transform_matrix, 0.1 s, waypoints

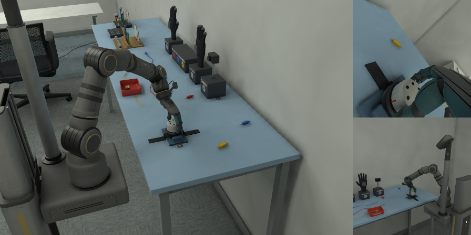R 422 149 57, 0 0 -100, 20 -98 0, 71, tips 13 -3 104, 18 81 105, 3 81 105. Base. Camera 96 -962 795, 25 82 -52, 95 -31 -4
matrix: 0.980 0.200 -0.002 0.422 0.200 -0.980 0.003 0.149 -0.001 -0.004 -1.000 0.057; gripper: 0.071; thumb: 0.013 -0.003 0.104; index: 0.018 0.081 0.105; middle: 0.003 0.081 0.105
base: 0.000 0.000 0.000

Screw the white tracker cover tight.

matrix: 0.701 0.713 -0.003 0.421 0.713 -0.701 0.001 0.150 -0.002 -0.003 -1.000 0.057; thumb: 0.013 -0.002 0.105; index: 0.018 0.080 0.105
base: 0.000 0.000 -0.001
